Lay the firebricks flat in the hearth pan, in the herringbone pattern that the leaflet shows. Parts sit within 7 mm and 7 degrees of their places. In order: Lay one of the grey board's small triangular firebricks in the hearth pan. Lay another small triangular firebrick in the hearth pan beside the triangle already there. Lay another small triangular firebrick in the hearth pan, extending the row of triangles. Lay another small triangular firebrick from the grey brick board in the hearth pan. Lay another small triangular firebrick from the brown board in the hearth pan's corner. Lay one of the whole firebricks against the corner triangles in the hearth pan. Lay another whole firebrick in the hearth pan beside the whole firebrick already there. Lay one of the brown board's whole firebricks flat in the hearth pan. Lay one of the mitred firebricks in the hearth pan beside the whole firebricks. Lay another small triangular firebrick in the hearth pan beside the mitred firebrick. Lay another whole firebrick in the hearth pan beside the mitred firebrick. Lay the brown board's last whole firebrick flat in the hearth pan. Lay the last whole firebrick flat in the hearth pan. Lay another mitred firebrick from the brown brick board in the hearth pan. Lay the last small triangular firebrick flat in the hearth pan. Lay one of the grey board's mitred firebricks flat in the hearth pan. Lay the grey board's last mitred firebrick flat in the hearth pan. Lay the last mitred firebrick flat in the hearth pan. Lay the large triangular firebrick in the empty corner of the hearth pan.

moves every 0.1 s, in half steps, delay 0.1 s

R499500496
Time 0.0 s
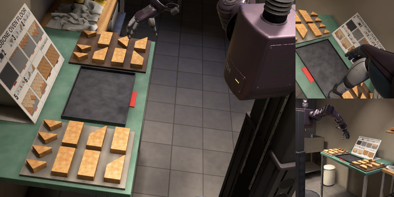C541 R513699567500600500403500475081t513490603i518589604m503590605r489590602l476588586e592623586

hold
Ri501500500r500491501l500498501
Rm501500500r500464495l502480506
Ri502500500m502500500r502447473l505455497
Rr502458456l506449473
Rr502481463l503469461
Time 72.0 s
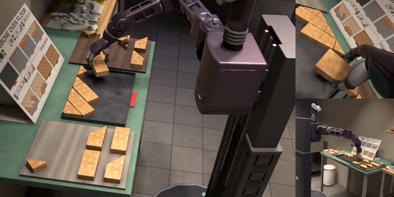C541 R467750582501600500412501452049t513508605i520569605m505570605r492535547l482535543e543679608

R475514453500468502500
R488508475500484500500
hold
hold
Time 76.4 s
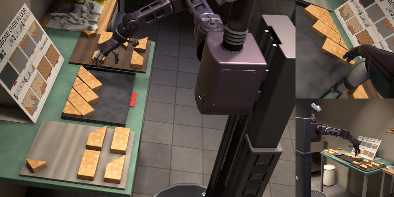C541 R484750593498600504406499466067t512499605i520579606m505579606r492534556l482533550e568680612

R603500582506546499500e622504488
R599500578506544501500e611502482
R592500573506540501500e596502478
R576500562506534499500e577506476
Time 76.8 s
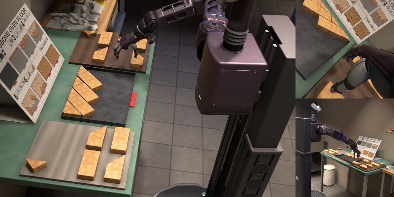C541 R503750608499600508400499495067t512499605i520579606m505579606r492534556l482533550e589681609

R555500544504526497500e548506483
R530500524
R511502508502506500500
R502498502
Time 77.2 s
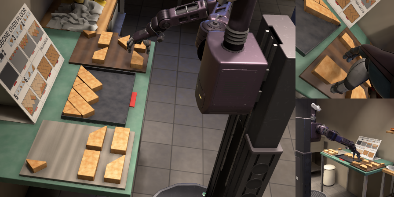C541 R512750617501599510400500509067t512499605i520579606m505579606r492534556l482533550e597681607

hold
hold
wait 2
R495500497
hold
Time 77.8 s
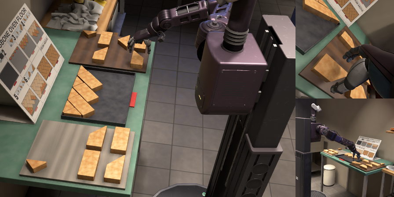C541 R512750617500599511400499510067t512499605i520579606m505579606r492534556l482533550e597681607

R495502497
hold
R498500498
hold
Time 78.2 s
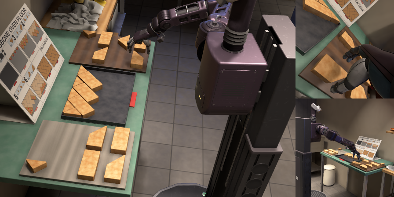C541 R512751617500599511400499510067t512499605i520579606m505579606r492534556l482533550e596682607

R498502498
R495516493500500498500
R492532487
R492540489
R495540493
